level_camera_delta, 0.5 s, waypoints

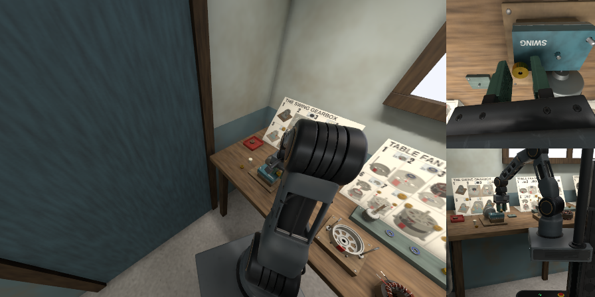R 264 560 441, 0 100 0, -73 0 69, 29. Base. Camera 650, 0 68 74, 100 0 0

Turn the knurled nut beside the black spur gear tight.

R500500500500512500471 B501500500
